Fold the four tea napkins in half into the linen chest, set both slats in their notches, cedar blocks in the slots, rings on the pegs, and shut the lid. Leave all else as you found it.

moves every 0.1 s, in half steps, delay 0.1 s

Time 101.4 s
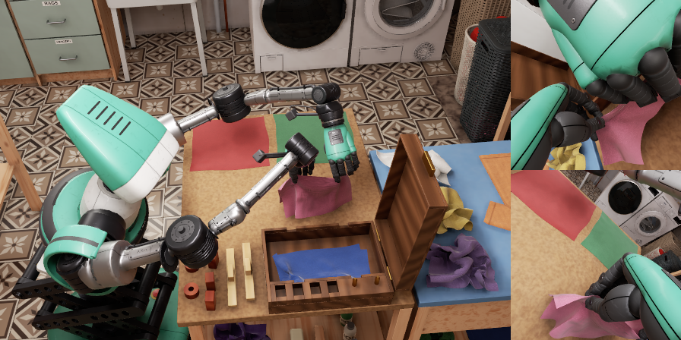C544 R518755515505600500495500600000t516541625i521552626m503549625r487547622l472549609e457733443 L548754517524597501494501600000t520445622i522434625m505459622r487450622l472448610e474740580

R492480487502498498500 L496486489e497484496
R492482491 L496490491501500496500
R495490495500500498500 L499492494
hold
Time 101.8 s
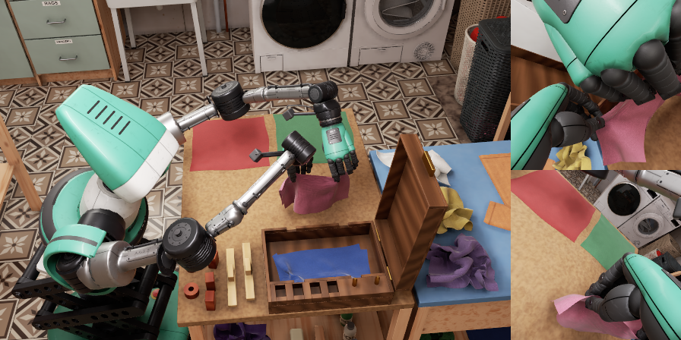C544 R517752512507600501494500600000t516541625i521552626m503549625r487547622l472549609e457731441 L547751514526597502494500600000t521445622i522433625m505459622r487450622l472448610e474738580

hold
hold
hold
hold
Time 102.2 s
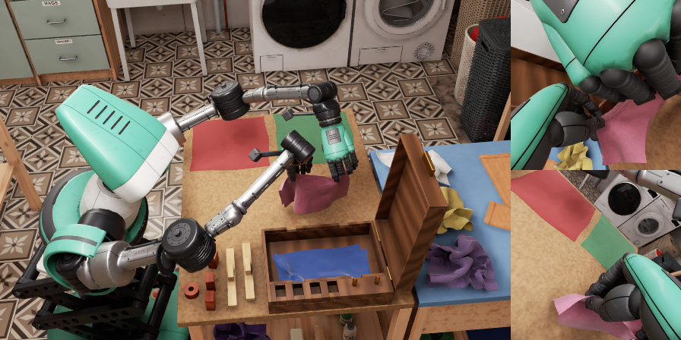C544 R517752512507600500494500600000t516541625i521552626m503549625r487547622l472549609e457731440 L547751514526597502494500600000t521445622i522433625m505459622r487450622l472448610e474738580

hold
hold
hold
hold
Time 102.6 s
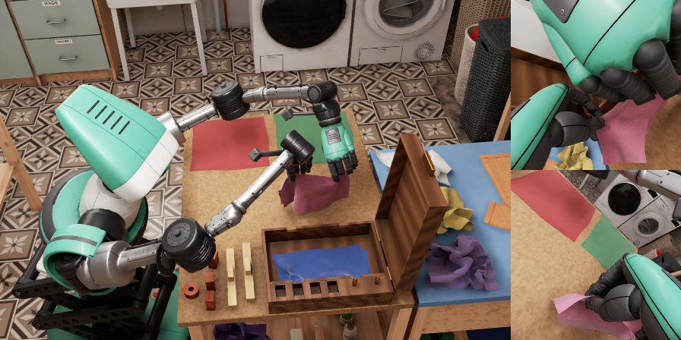C544 R517751512507600500494500600000t516541625i521552626m503549625r487547622l472549609e457731440 L547751514526597502494500600000t521445622i522433625m505459622r487450622l472448610e474738580

hold
hold
hold
R498498500
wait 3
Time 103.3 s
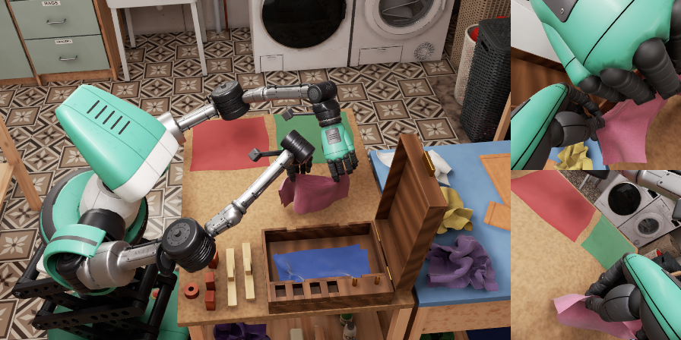C544 R517751512507600500494500600000t516541625i521552626m503549625r487547622l472549609e457731440 L547751514526597502494500600000t521445622i522433625m505459622r487450622l472448610e474738580

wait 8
R499500494 L501502496
R498498488 L502502487
R499498484 L501500482
R499498482 L501500482
R498498480 L501500482500498498500
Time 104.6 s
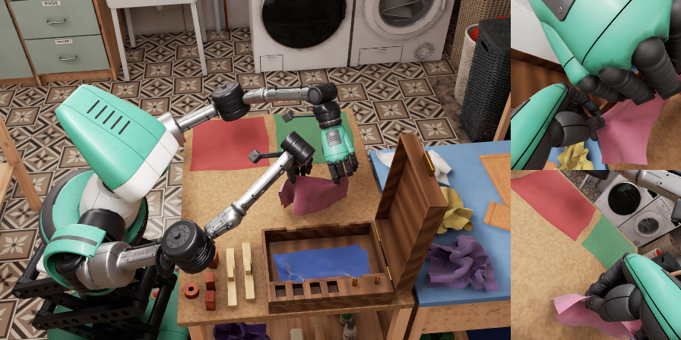C544 R517751509507600500494500600000t516541625i521552626m503549625r487547622l472549609e456731438 L547751511526597502494500600000t521444622i522433625m505459622r487450622l472448610e474737578

R498498478 L500500480
R500498478 L502500475
R500498476500498500500 L502500475
R499496474 L501500473
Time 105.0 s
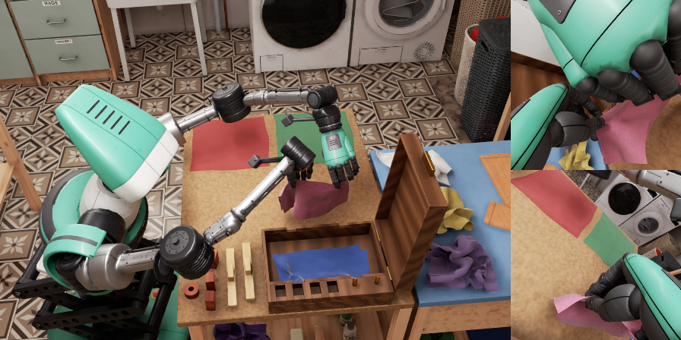C544 R517751505507600500494500600000t516541625i521552626m503549625r487547622l472549609e456732435 L547751507526596502494500600000t521444622i522433625m505459622r487450622l472448610e475737576

R499496474 L499498474500498498500
R499498472 L499500474
R499502472 L501504471502500498500
R501506469 L503508471502500498500
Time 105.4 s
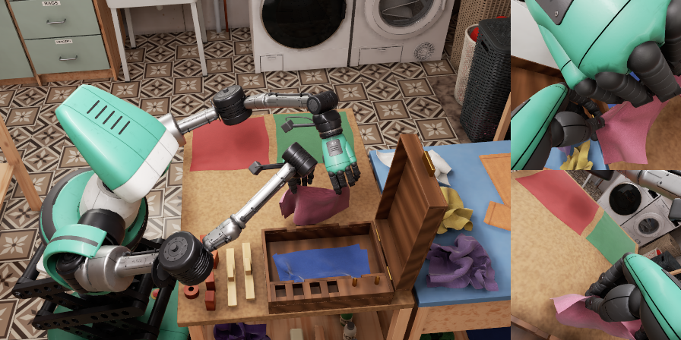C544 R517751499507600500493500600000t516541625i521552626m503549625r487547622l472549609e455733430 L547751501527596502493500600000t521444622i521433625m505459622r487450622l472448610e476737571

R501508469 L502508469
R501508469 L501508469500500498500
R499508470 L501508469499500496500
R500508467 L501510469
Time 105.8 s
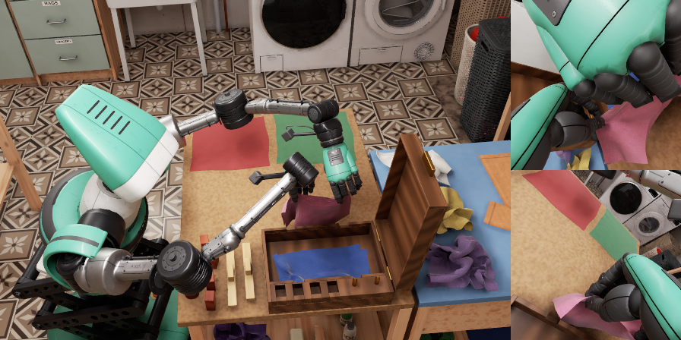C544 R518752493507600500493500600000t516541625i521552626m503549625r487547622l472549609e455734426 L547752495528596502493499600000t521444622i521433625m505459622r487450622l472448610e477737568

R501508469 L502510469e503498481
R499512470498500500500e494504481 L503514471498500498500e504500487
R499516472496500501500e492502481 L501516471496502499500e503504491
R499516472494500499500 L501518473494502499500e503508493
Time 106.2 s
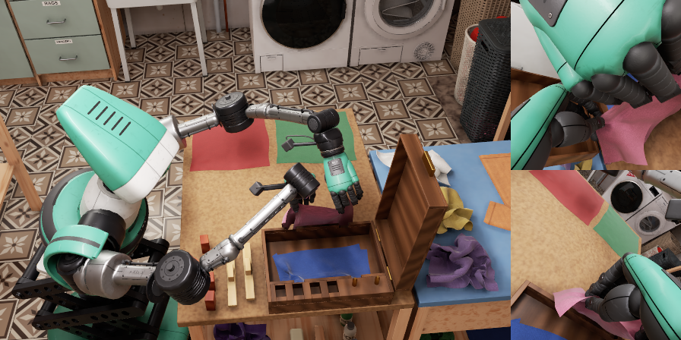C544 R518755486507600499493501600000t516541625i521552626m503549625r487547622l472549609e454736421 L548756488529596501493501600000t521444622i522433625m505459622r487450622l472448610e477737564

R499518474494502499500 L501518473494502499500e504512491
R501520471494502501500 L501520471494502499500
R501520471494500501500 L503520471
R501520471 L503522473496500499500
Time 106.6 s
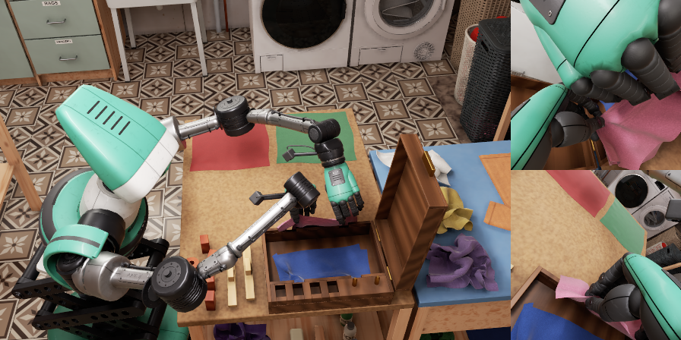C544 R518760480507600495494505600000t516541625i521552626m503549625r487547622l472549609e453738417 L548760482529596497495505600000t521444621i521433625m505459622r487450622l472448610e478740561

R499520474496500499500 L501522473494502499500
R498522476494502499500 L500524476494502499500
R500524478494502499500 L500524478496502499500
R500524478494500501500 L502524479496500499500
